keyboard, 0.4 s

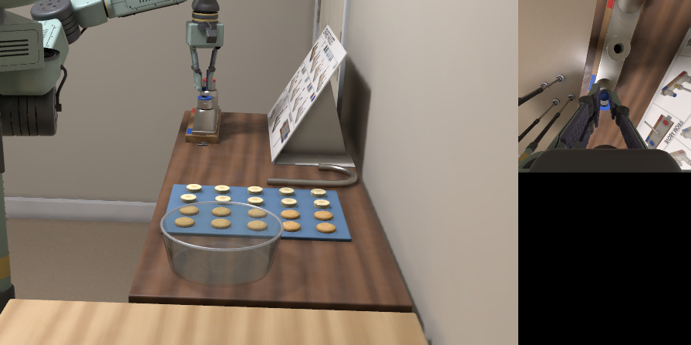R -118 417 1859, 0 100 0, 96 0 27, 14. Base. Camera 558, 2 33 94, 100 -5 0

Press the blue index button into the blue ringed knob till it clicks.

> d5 f1 s19 x3
